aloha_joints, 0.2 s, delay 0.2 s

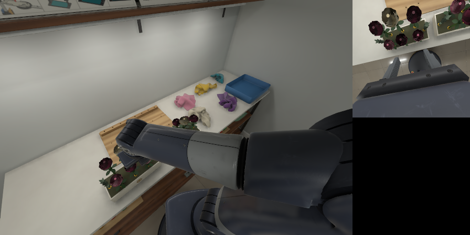R joints -56 -2 112 -8 53 25, 264 259 310, 26 18 -95, 57 -82 0, 66. Torso joints 548. Base. Camera 19 144 774, 69 -8 -72, -11 -99 0
[-0.980, -0.034, 1.956, -0.145, 0.926, 0.442, 0.60, 0.548, 0.000, 0.000, 0.000]

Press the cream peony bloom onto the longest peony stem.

[-0.983, -0.057, 1.973, -0.145, 0.938, 0.443, 0.60, 0.548, 0.000, 0.000, 0.000]
